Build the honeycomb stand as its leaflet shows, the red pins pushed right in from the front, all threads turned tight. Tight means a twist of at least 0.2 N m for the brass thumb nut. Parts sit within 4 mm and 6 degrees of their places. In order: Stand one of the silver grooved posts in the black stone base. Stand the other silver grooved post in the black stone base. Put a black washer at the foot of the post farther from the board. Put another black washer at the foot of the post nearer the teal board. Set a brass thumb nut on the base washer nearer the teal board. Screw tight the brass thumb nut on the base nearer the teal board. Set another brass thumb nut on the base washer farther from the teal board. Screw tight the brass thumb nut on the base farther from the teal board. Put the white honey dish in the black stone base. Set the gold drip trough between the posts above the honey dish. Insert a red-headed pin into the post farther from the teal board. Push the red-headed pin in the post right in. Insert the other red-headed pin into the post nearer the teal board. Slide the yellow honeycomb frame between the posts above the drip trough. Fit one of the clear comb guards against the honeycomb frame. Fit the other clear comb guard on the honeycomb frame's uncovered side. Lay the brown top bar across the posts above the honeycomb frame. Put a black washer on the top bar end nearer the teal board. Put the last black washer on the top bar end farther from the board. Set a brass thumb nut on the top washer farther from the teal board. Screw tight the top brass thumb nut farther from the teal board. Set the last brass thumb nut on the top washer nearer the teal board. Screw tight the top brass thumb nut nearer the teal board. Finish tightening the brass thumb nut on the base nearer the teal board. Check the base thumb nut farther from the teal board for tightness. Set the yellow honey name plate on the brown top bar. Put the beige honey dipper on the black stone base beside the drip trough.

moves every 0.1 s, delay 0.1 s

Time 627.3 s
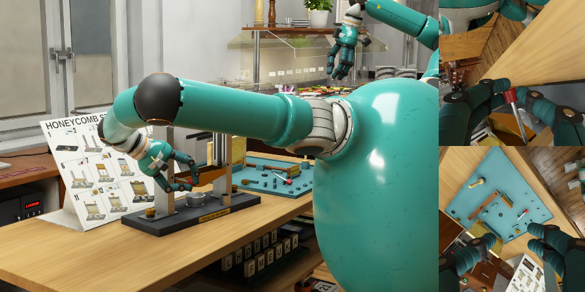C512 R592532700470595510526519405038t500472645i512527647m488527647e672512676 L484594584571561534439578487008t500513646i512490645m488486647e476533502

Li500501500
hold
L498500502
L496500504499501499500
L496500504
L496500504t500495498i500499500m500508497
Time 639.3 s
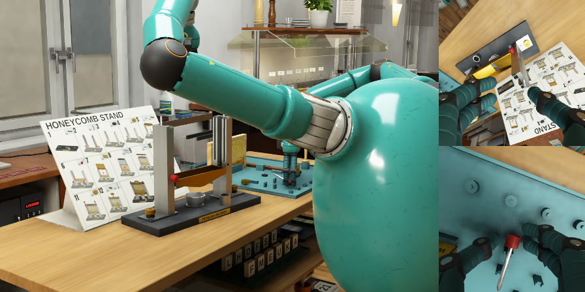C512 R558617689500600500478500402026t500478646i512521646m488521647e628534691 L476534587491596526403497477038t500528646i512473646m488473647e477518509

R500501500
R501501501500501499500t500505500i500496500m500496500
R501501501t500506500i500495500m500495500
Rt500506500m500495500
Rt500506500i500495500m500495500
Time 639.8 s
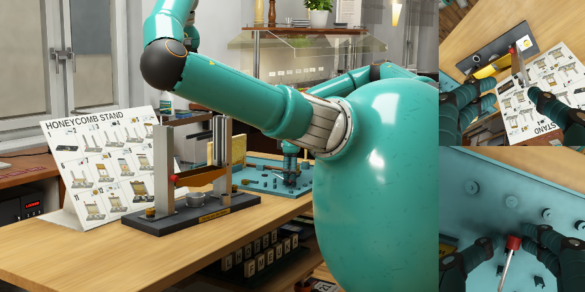C512 R558617689500600500477500403019t500482646i512517647m488518647e628534691 L476534587491596526403497477038t500528646i512473646m488473647e477518509

Ri500495500m500495500
Rt500504498i500498499m500497499
Rt500507497i500496498m500495498
Rt500510496i500495498m500492497
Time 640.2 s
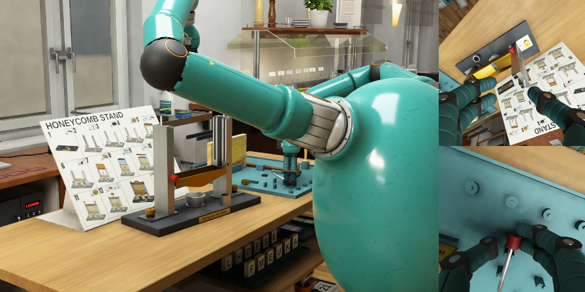C512 R558617689500600500477500403011t500486646i512513646m488515647e628534691 L476534587491596526403497477038t500528646i512473646m488473647e477518509

Ri500495498
Rm500490497
Rt500508497i500497499m500489496
hold
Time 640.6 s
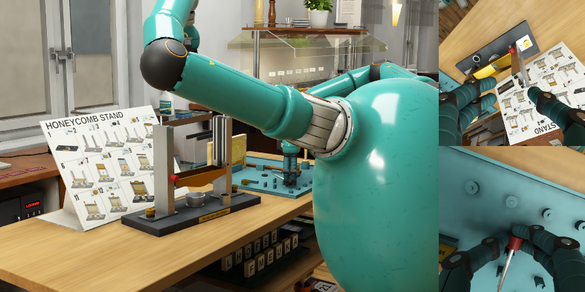C512 R558617689500600500477500403006t500489645i512508644m488516647e628534691 L476534588491596526403497477038t500528646i512473646m488473647e477518509

Rt500507497
R500498500t500506498i500500501m500490497
R500489498t500505498m500491497
R500479494498500501500
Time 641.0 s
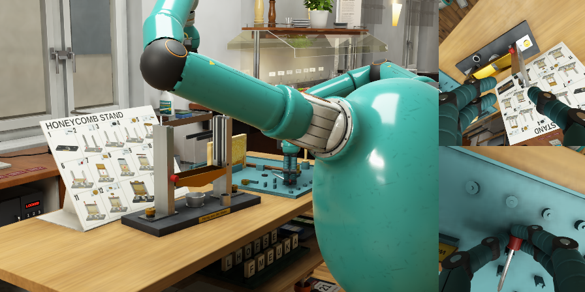C512 R558617689501600500477500403006t500488645i512507644m488516647e628534691 L476534588491596526403497477038t500528646i512473646m488473647e477518509

R500477478493500503500t500504498i500501500m500492497
R500481461487499504500i500502500e510492499
R500483453485499505500t500503499m500493498
R499483451484499505500m500492497
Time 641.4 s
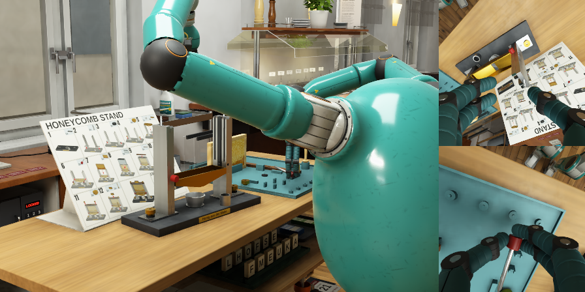C512 R558607676496599487478486403007t500488645i512508645m488516647e631530691 L476533587491596526403497477038t500528646i512473646m488473647e478518509

R496485452483499505500t500505498i500499500m500491497
R489484453482499506500t500506498
R480484456482499506500m500491497
R472484460482499506500
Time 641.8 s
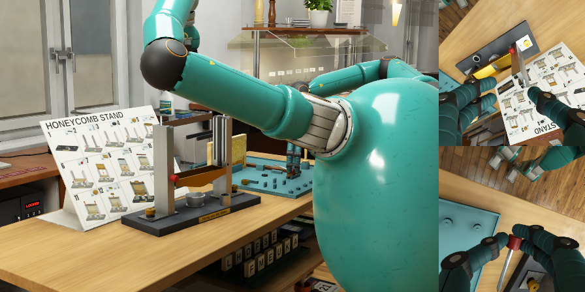C512 R553599652487590459483458411007t500488645i512508645m488515647e632532691 L476534587491596526403497477038t500528646i512473646m488473647e478517509

R467484463483499506500
R465484465483499506500t500505498i500501500m500492497
R464484465483499506500t500504498
R465485466484500506500t500504499m500493498
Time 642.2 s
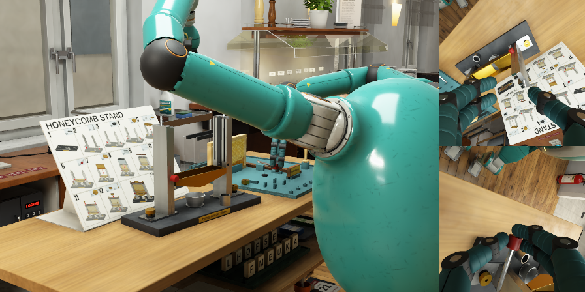C512 R540592638482578440488437423007t500488645i512508645m488515647e624537691 L476534587491596526403497477038t500528646i512473646m488473647e478517509

R466488468485500505500
R469493472486499505500t500505498m500492497
R479505484491500504500
R490514497t500504498m500493497
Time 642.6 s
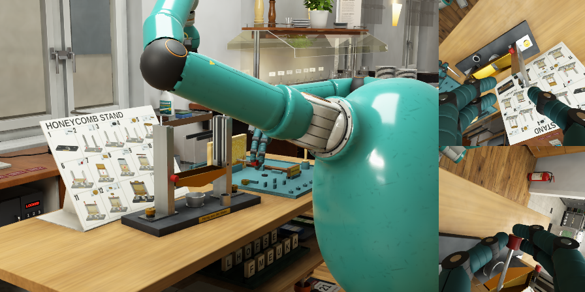C512 R526588624477562424494422438008t500488645i512509645m488515647e611546689 L476534587491596526403497477038t500528646i512473646m488473647e478517509

R497512502
R500505501500500500500m500492497
Rt500506498i500499500m500491497
R500500500t500507498
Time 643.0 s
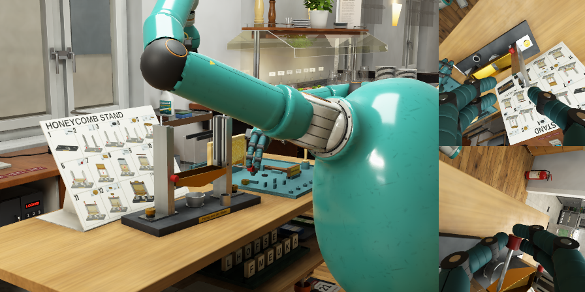C512 R524592624476560424494421439007t500487645i512509645m488515647e609550688 L476534587491596526403497477038t500528646i512473646m488473647e478517509

R499500501i500498500m500490497
R496499502500502500500i500499500
R493499503500504500500t500505498m500492497
R494499502500504500500t500504498i500502500m500493497
R496499501t500502499i500503501m500494498
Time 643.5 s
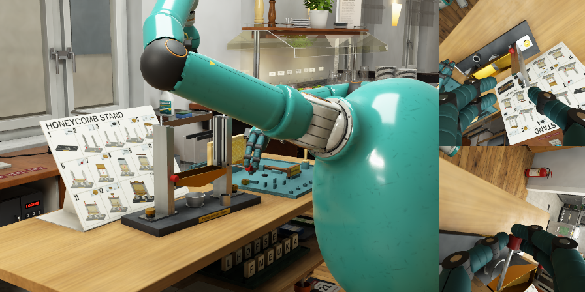C512 R522591625474560425492421439007t500488646i512508645m488515647e609550688 L476534587491596526403497477038t500528646i512473646m488473647e478517509

Rm500495498
Rm500494498
Rt500504499m500493498
Rt500505498i500499499
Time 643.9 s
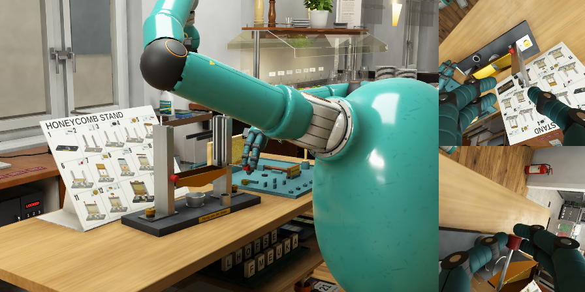C512 R521591626473560425491421439009t500487646i512510645m488515647e609550688 L476534587491596526403497477038t500528646i512473646m488473647e478517509

Rm500492497
R499501501501502501500i500499500m500493498
R497501502501503501500
R496500502t500505498m500492497
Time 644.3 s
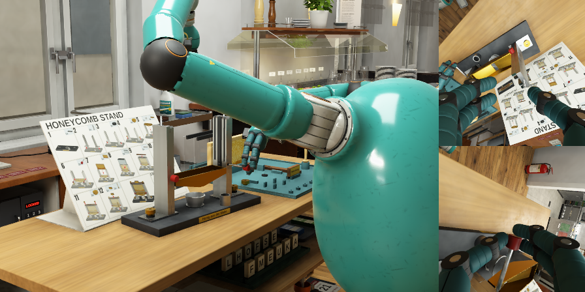C512 R521591626471561426491421439008t500487645i512509645m488515647e609549688 L476534587491596526403497477038t500528646i512473646m488473647e478517509

R496500502500501500500
R497500502t500504499m500493498
R497500503
R498500502i500501500
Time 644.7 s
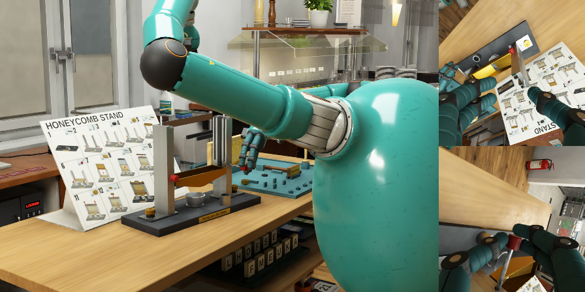C512 R519591627470561426490421439008t500487646i512509645m488515647e609549688 L476534587491596526403497477038t500528646i512473646m488473647e478517509

Rt500503499m500494498
Ri500502500m500495498
Rt500502499
Ri500502501m500496499
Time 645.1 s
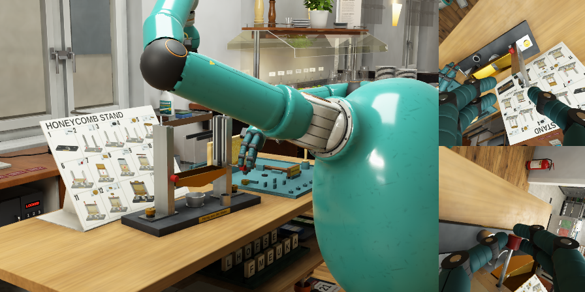C512 R519591627470561426490421439009t500487646i512510645m488515647e609549688 L476534587491596526403497477038t500528646i512473646m488473647e478517509

R498500502t500503498i500500501m500495498
R494500505t500505498i500499500m500494498
R491500508i500498499
R490500509t500506498i500498499m500493498
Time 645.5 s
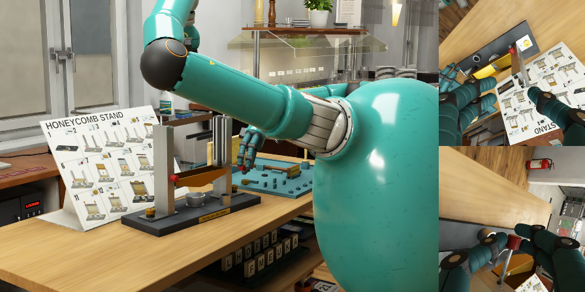C512 R518591628470561426490421439009t500487645i512511646m488515647e608550688 L476534587491596526403497477038t500528646i512473646m488473647e478517509

R490500509
R490500509m500492497
R492500508t500503499m500495498
R496500504t500501500m500499500
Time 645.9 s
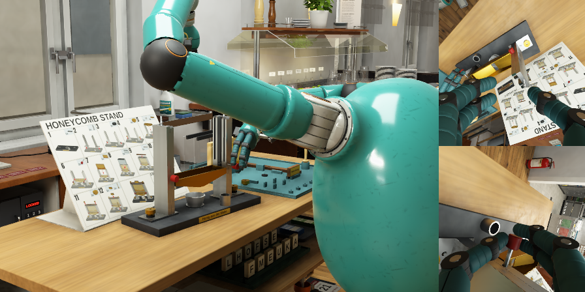C512 R513591633470561426490421439008t500487645i512509645m488515647e604551686 L476534587491596526403497477038t500528646i512473646m488473647e478517509

Rt500499500i500502500m500501500
Rt500497500i500503500m500503500
Rt500496500i500505501m500504500
Rt500494500i500507501m500506500
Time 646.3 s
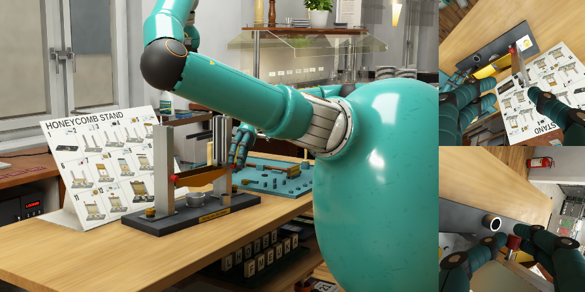C512 R512591633470561426490421439012t500485646i512511645m488517647e604551686 L476534588491596526403497477038t500528646i512473646m488473647e478517509

Rt500495500i500507501m500503500
hold
Ri500504501
Ri500502500
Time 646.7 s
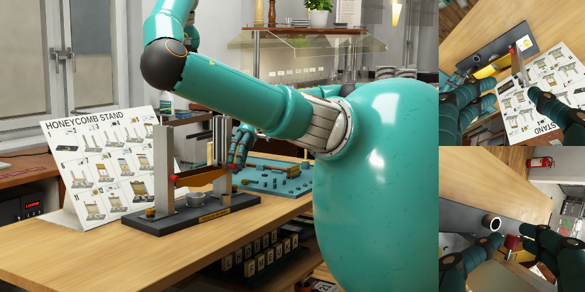C512 R512591633470561426490421439023t500480646i512518646m488521647e604551686 L476534587491596526403497477038t500528646i512473646m488473647e478517509

hold
Ri500501500
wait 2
R505500495
R510501491
R512506495497500503500
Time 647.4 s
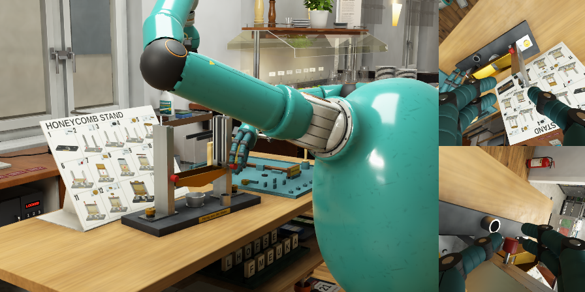C512 R514591632470561426490421439024t500479646i512520647m488521647e604551686 L476534587491596526403497477038t500528646i512473646m488473647e478517509

R510510502493500507500
R506510506493500507500
R501507508495500505500
R496504507497500503500
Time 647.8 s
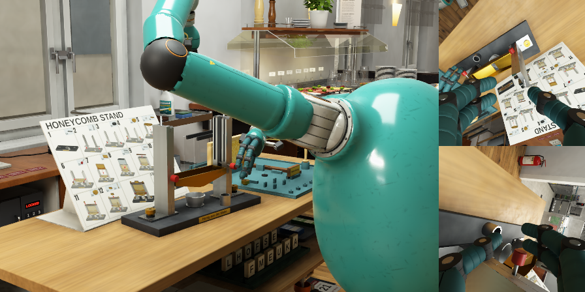C512 R517595633465551422497416446024t500479646i512520647m488521647e611559688 L476534588491596526403497477038t500528646i512473646m488473647e478518509

R494502506
R494501505
R495500504
hold
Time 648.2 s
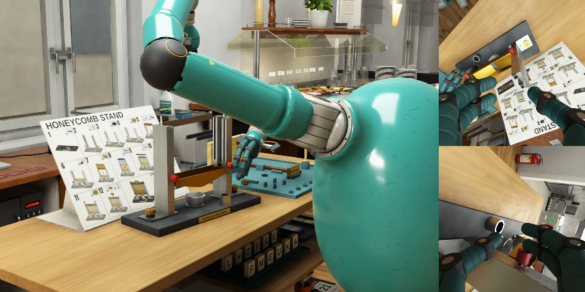C512 R515596635464550421498415447024t500479646i512520647m488521647e610560688 L476534587491596526403497477038t500528646i512473646m488473647e478517509

R499500501
hold
R500500500
R501499499
R506494495
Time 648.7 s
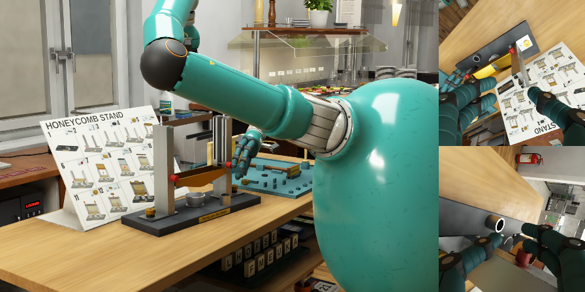C512 R514596636464550421498415447024t500479646i512520647m488521647e609560687 L476534587491596526403497477038t500528646i512473646m488473647e478517509

R512489492
R523485502
R532483515
R541487524
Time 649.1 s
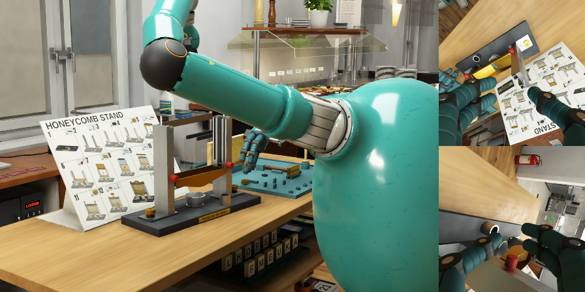C512 R524589637464550421498415447024t500479646i512520647m488521647e619556691 L476534587491596526403497477038t500528646i512473646m488473647e478517509

R546493527
R548495527
R548495527
R548495527
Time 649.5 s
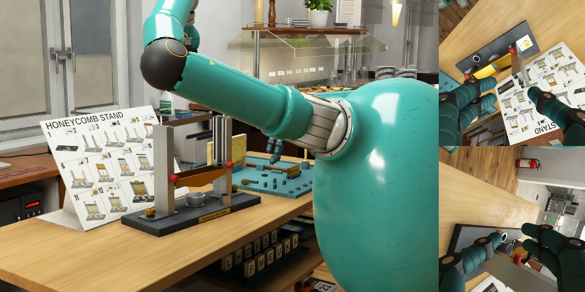C512 R545587649463550422498415447024t500479646i512520647m488521647e640553693 L476534587491596526403497477038t500528646i512473646m488473647e478518509

R547495528
R547496528499499499500
R548496527
R548495527
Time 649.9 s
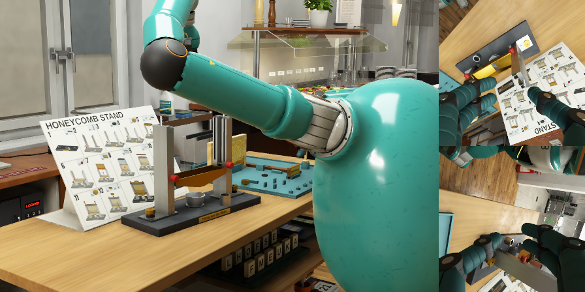C512 R566585661464550421498415447024t500479646i512520647m488521647e659549691 L476534588491596526403497477038t500528646i512473646m488473647e478518509

R547495527e533484488
R545496526
R542496525
R533497519
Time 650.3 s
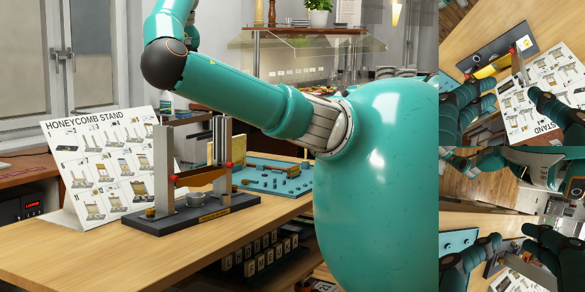C512 R584583672464550421498415447024t500479646i512520647m488521647e670544686 L476533587491596526403497477038t500528646i512473646m488473647e478517509

R523497513
R511499507
R503500502
hold
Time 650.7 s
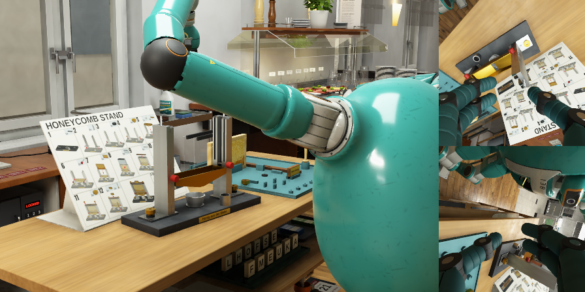C512 R592582677464550421498415447024t500479646i512520647m488521647e676542684 L476534587491596526403497477038t500528646i512473646m488473647e478517509

hold
B500499501
B500496510
B501491525
B502484542
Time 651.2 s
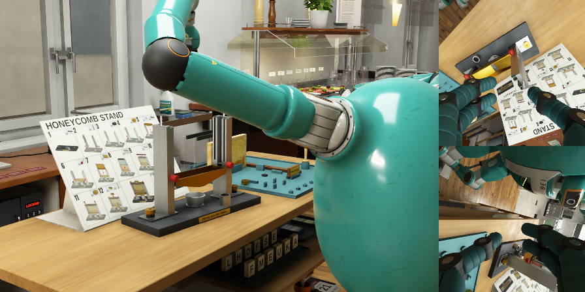C512 R590582677467550420500415447024t500479646i512520647m488521647e673542688 L477534584490596525404497473038t500528646i512473646m488473647e481517506

B503479555
B504476563
B504475564
B504477560
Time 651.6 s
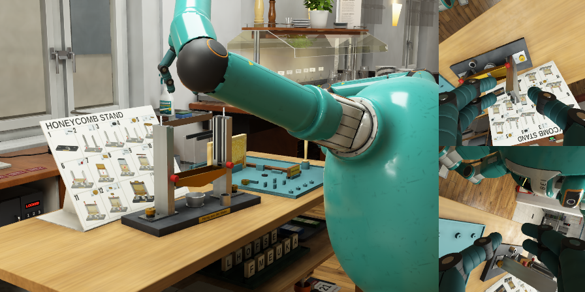C512 R576582682482550415510415448024t500479646i512520647m488521647e656542707 L482533570486596523410497456038t500528646i512473646m488473647e501517493

B503481550
B502487536
B501493518
B500497510
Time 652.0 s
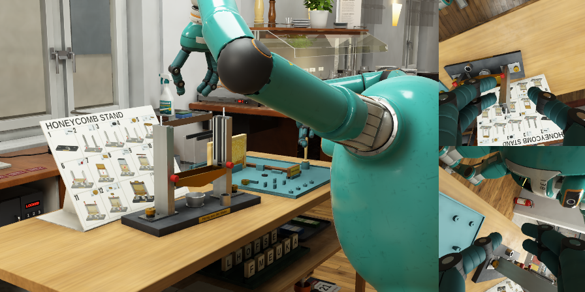C512 R567582684492550414516415450024t500479646i512520647m488521647e643542717 L487533562483596521416497446038t500528646i512473646m488473647e514517487

B498494517
B497487534
B496480550
B496476561
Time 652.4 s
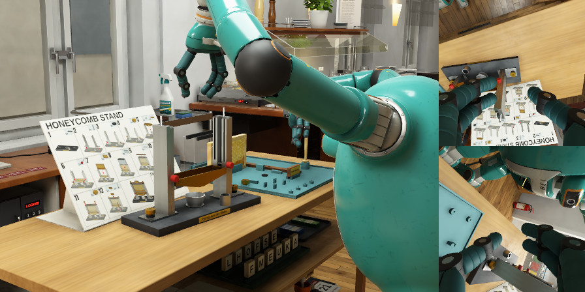C512 R561582682501550414520415451024t500479646i512520647m488521647e634542724 L492534553481596520421497438038t500528646i512473646m488473647e527517482

B496474564
R499500500 B496475562
B496479554
B497485541
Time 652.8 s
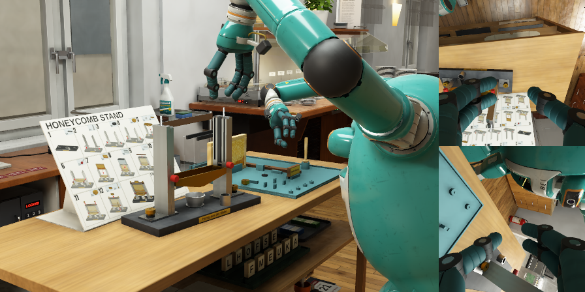C512 R550582681517550415529415456024t500479646i512520647m488521647e614542734 L507533541478596516434497425038t500528646i512473646m488473647e553517477

B498491524
B499496510
B498496513
B494490529
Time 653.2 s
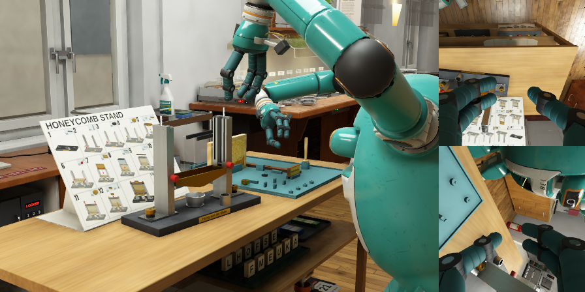C512 R546582679522550416531415457024t500479646i512520647m488521647e607542737 L511534537477596515439497421038t500528646i512473646m488473647e562517476

B491484547
B489479558
B488477564
B489477563
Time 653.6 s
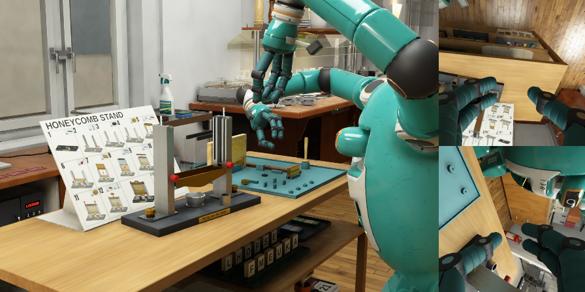C512 R540582673535550421538415463024t500479646i512520647m488521647e590542740 L529533527475596510453497412038t500528646i512473646m488473647e589517476

B490480557
B492484545
B494490529
B497496513
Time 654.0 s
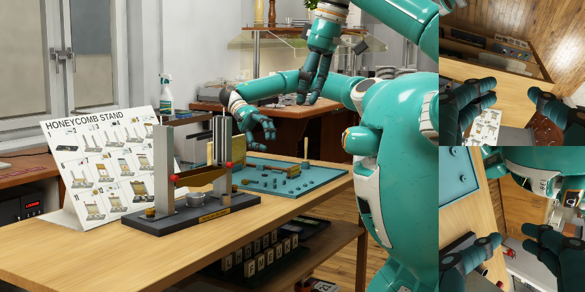C512 R535582668546550427543415469024t500479646i512520647m488521647e575542741 L545533522473596507466497406038t500528646i512473646m488473647e611517479

B497498511
B494494524
B488489542
B484485555
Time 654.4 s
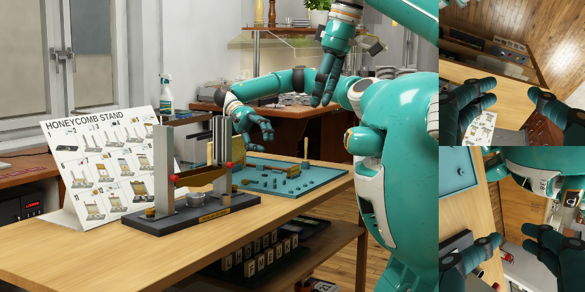C512 R533582662552550430545415472024t500479646i512520647m488521647e568542739 L553534518473596505473497404038t500528646i512473646m488473647e623517481

B482483562
B482482563
B483484559
B486487549
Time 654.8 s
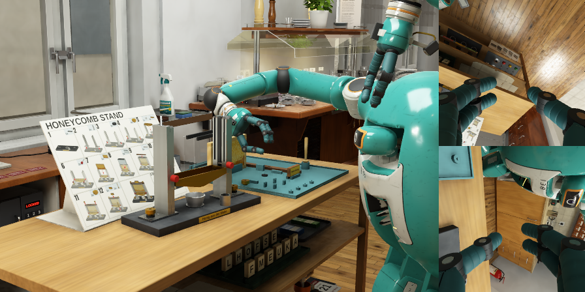C512 R532582653564550441550415481024t500479646i512520647m488521647e552542734 L580534514473596500491497400038t500528646i512473646m488473647e655517490

B490491534
B495496517
hold
hold
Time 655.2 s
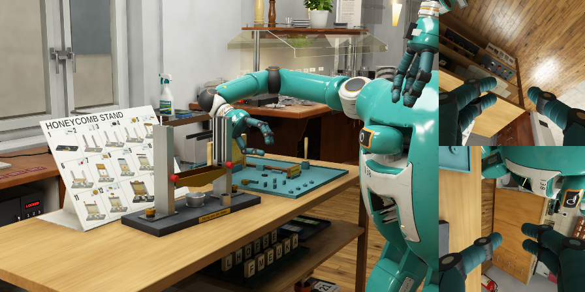C512 R533582649567550446551415485024t500479646i512520647m488521647e547542731 L589533514473596498498497400038t500528646i512473646m488473647e665517495

hold
hold
hold
hold
